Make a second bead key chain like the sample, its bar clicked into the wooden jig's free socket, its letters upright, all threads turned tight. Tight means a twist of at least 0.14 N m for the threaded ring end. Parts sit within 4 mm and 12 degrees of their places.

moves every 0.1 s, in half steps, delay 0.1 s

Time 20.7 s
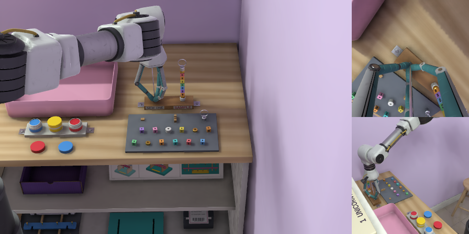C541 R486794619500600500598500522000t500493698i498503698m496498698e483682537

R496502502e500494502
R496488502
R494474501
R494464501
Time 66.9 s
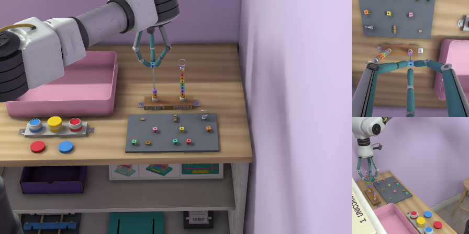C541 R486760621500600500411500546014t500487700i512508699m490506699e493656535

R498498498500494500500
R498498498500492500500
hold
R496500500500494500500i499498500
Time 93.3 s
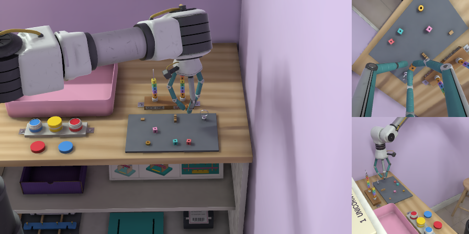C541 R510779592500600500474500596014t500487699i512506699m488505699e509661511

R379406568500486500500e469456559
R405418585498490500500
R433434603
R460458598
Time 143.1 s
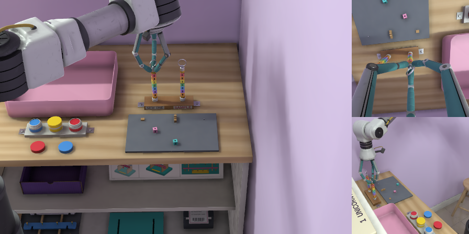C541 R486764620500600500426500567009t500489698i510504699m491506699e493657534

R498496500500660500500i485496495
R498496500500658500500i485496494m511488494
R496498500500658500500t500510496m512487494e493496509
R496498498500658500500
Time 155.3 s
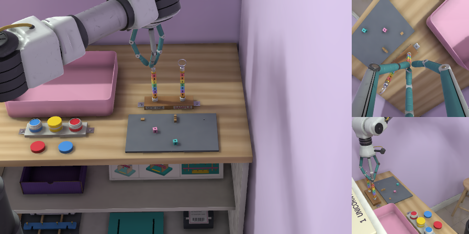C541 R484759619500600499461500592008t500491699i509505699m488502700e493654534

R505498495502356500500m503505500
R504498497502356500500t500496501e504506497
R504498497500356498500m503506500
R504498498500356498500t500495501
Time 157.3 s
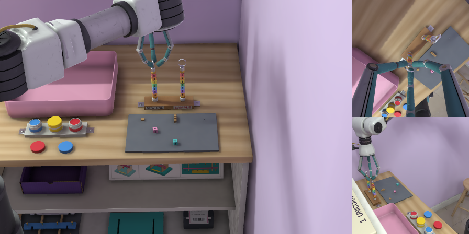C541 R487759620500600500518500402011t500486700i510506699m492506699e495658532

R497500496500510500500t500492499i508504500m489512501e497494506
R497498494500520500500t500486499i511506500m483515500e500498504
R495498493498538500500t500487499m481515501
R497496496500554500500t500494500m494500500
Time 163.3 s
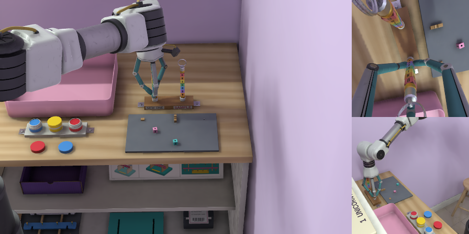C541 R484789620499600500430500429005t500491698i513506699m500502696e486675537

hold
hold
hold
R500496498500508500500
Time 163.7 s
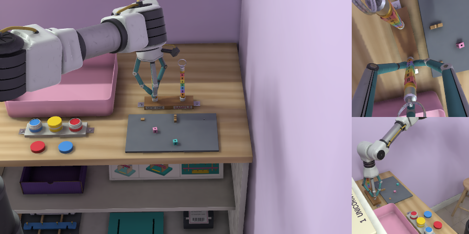C541 R484789620500600500430500429005t500490698i513506699m500502696e486675537

R500496498500516500500
R500496500500522500500t501520492i467486484
R500496500500524500500
R500496500500522500500
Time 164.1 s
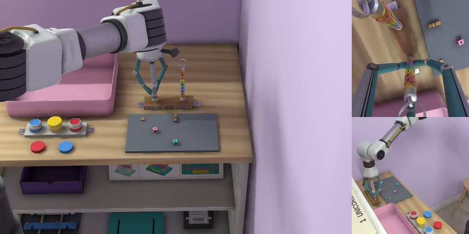C541 R484789620500600500424500434005t500491698i513506699m500503696e486675537

R500496498500518500500t501519492i466486484m516486490
R500496498500512500500t501519492
Rt501518493
Rt501518493i465487484
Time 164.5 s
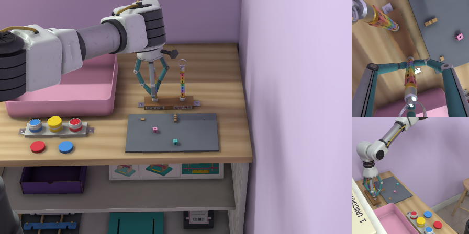C541 R484789620500600500419500441005t500491698i513506699m500503696e485676537

Rt502518493
Rt502518493
Rt502518493m515485491
Rt501514495i473490489m512489493
Rt500505498i491496497m504496498
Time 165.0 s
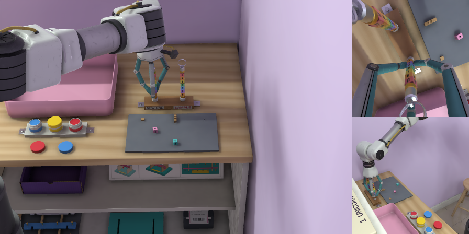C541 R484789620499600500419500442005t500491698i513506699m500503696e485676537

Rt500499500i501500500m500501500
Rt500499500i501501500m499501500
Rt500498500i500501500m498500500
Rt500498500i500502500m498500500
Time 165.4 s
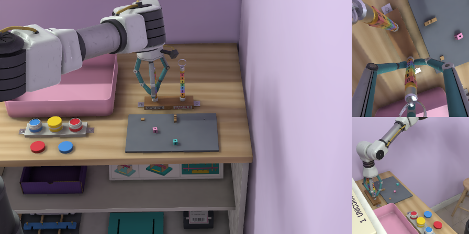C541 R484789621499600500418500442010t500489698i516507699m499505696e485676537

Rt500494500i503503500m492503501
Rt500488501i507506500m485506502
Rt500487501i506504500m486506502
Rt500492501i502502500m490504502
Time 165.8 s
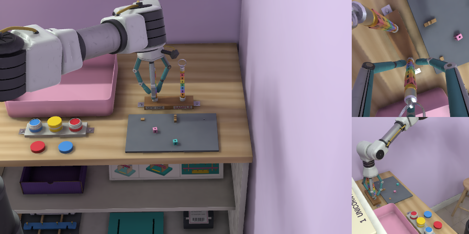C541 R485789620500600500418500442027t500479699i520511699m487509698e486675537

Rt500499500m495502501
Rt500502500i498499500
hold
R502498496
R509494493
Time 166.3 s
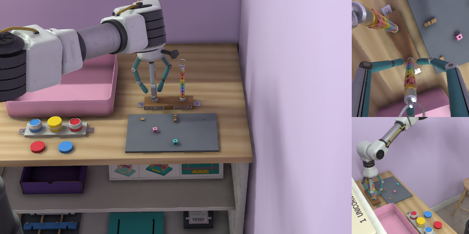C541 R484789620500600500418500442034t500476699i520512699m480512699e486675537

R509480493
R505458495
R500424498e525450493
R498396500e532432488
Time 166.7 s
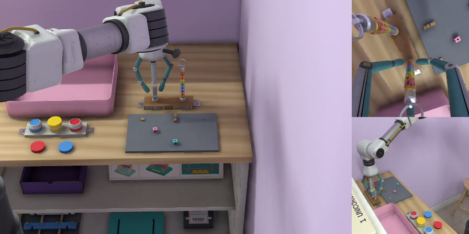C541 R486787619500600500418500442034t500476699i520511699m480512699e487674536

R498376500e531422490
R496374498
R496392498
R496418498498504500500
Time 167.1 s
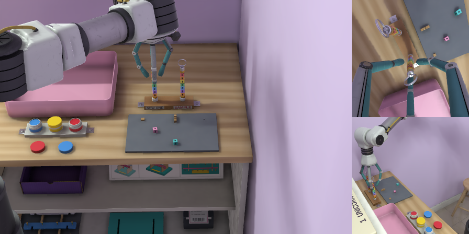C541 R486770620500600501418500442034t500476699i520511699m480512699e493663533

R496450498498516500500
R496474500500532500500
R496490500500550500500e497492506
R498494500500560500500e498496504
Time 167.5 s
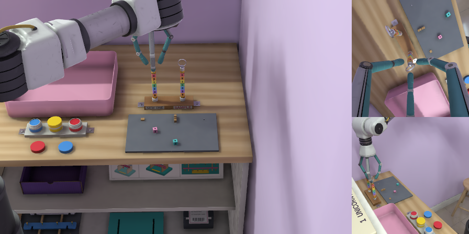C541 R486760619500600500415500448034t500476699i520511699m480512699e495657532

R498496500500560500500
R498496500500552500500
R495498493500536500500
R493498491
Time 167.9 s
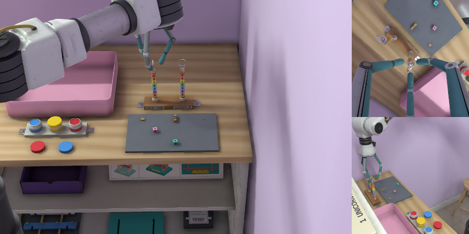C541 R486759619500600500403500477034t500476699i520511699m480512699e495656532

R493498491
hold
hold
hold
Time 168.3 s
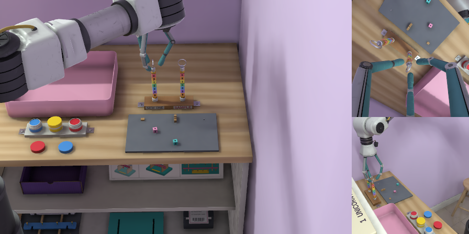C541 R485759618500600500401500485034t500476699i520511699m480512699e496656531

R498498498500502500500t500502500i498499500m501499500
R498498498500504500500t500507500i493496500m506496500
R496498498500508500500t500511500i490494500m509494500
R496498500500512500500t500503500i499500500m501500500
R496498500500518500500t500510497i487493495m512493496
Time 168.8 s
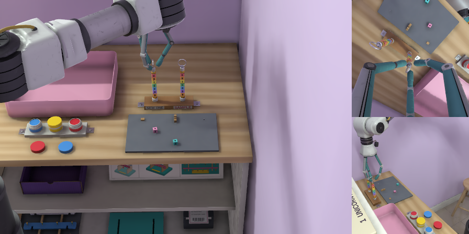C541 R486759618500600500401500488017t500485699i512507699m487507699e496656531

R496498502500526500500t500501500i498499500m501499500
R496498502500536498500t500502501m502499501e495498505
R496496502500548498500t500499501i500499501m501500501
R494496501500566500500t500517493i478487490m522488490
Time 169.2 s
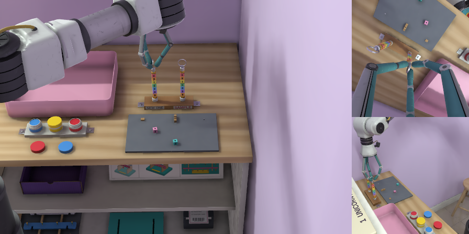C541 R485760618500600500400500502011t500487699i509506699m489506699e496656531

R494498501500584500500t500531485i462478477m539478477e493496509
R494498501500610500500t500499501i500500501m500500501
R496496503498630500500t500502500i496501499m505494498
R494494503500646500500t500506499i492499498m506490497e493498507
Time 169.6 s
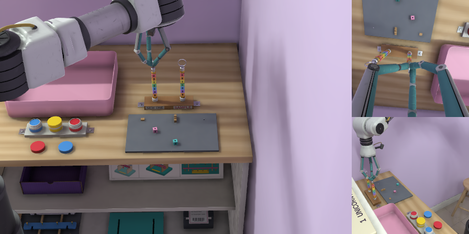C541 R485760619500600500412500548000t500494697i501497695m500507697e495655532

R494496503500652500500t500505499i497501499m503492498
R495496505500654500500t500503500i499503500m500493499e491496511
R495496505500654500500t500501501i501504501m498494500
R497496506500654500500t500500501i502505501m497495500
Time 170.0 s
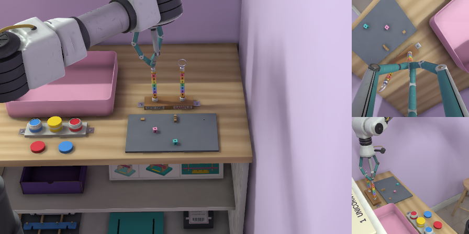C541 R485760620500600500474500597000t500494698i502497696m500507697e494655533

R499496506500656500500t500499501i503505502m495496501e491500511
R500498504500656500500i503505502
R502498502500656500500t500500499m495496501e493490505
R502498500500656500500i502504501
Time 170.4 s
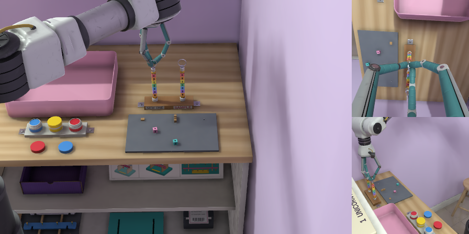C541 R486759620500600500554500584002t500492699i506501698m497507698e493654534

R502498500500654500500t500499500m496497500
R502498498500654500500e498496504
R502498498500652500500i500501500
R500498498500638498500m495497501e495488505
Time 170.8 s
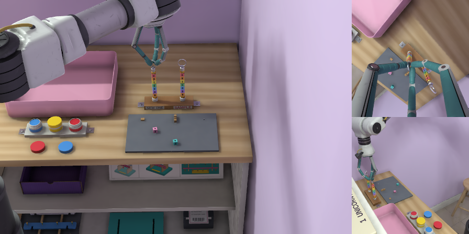C541 R487759620499600500599501516005t500490699i508504699m497507698e493653535

R498498500500614498500
R498498500500576500500
R498498502500542500500i500501500
hold
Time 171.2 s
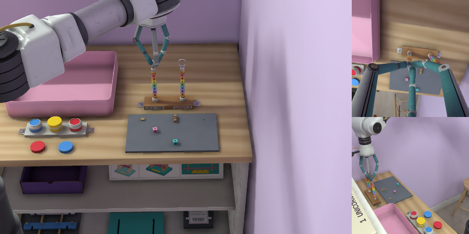C541 R487759620500600500591500459006t500490699i508504699m497508698e493651535

hold
hold
hold
R498498504500492500500t500500501m494497501
R498498504500482500500t500494501i505504501m489500502
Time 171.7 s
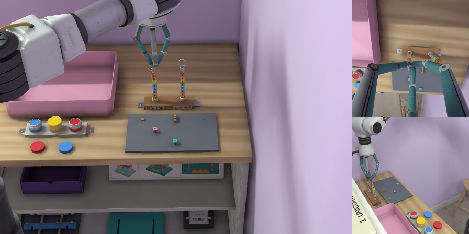C541 R487759620499600500589500455006t500490699i508505699m498508698e492651535

R498500504502462500500t500482501i515509501m479506502
R496500503502446498500t500475500i522512501m473510502
R494498503502436498500t500476500i518510500m474509501e500504502
R494498499500440498500t500490500
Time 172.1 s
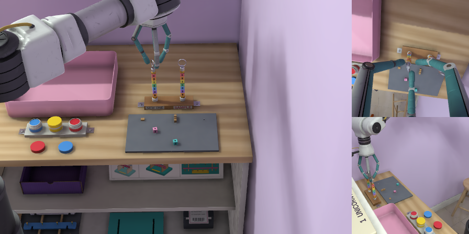C541 R487759620499600500595501469038t500473700i522513700m480514700e493652535

R495496495500456500500t500498500m496501500
R493494491
R495482491
R495466489m501500500
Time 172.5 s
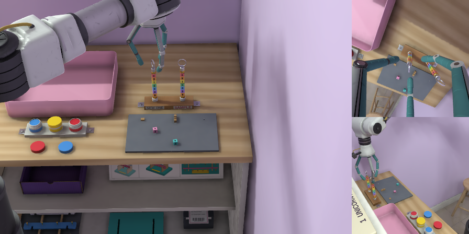C541 R486759620500600500600500496061t500464700i532518700m468518700e493652535

R497452471
R501446444
R506452402e564448419
R509460372e573444398
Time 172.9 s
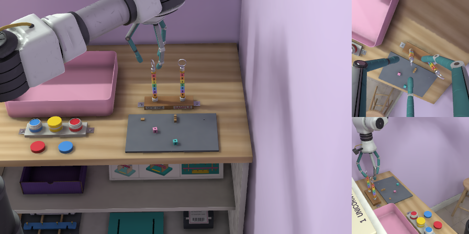C541 R486754616500600500600500497061t500464700i532518700m468518700e497647531

R509470360
R506476368
R502482396
R501488428
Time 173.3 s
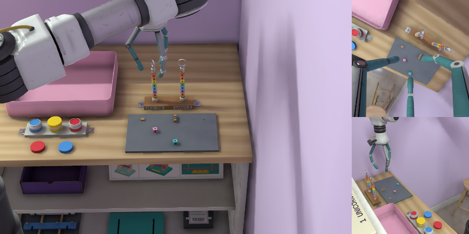C541 R488748596500600501600500497061t500464700i532518700m468518700e508639514

R499492460
R496496479
hold
R496498498
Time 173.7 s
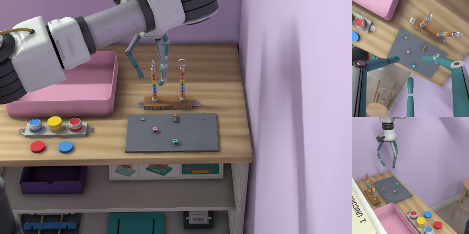C541 R489747587500600500600500497061t500464700i532518700m468518700e512637506

hold
hold
hold
hold
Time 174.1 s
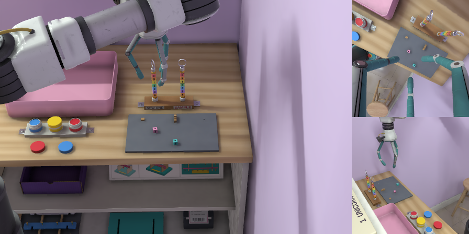C541 R489747587500600500600500497061t500464700i532518700m468518700e512637506

hold
hold
hold
hold
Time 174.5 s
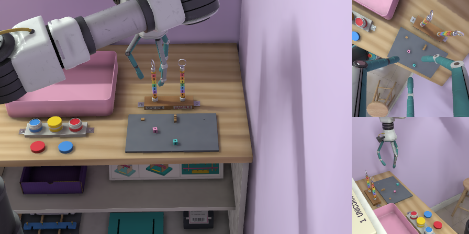C541 R489747587500600500600500497061t500464700i532518700m468518700e512637506

done
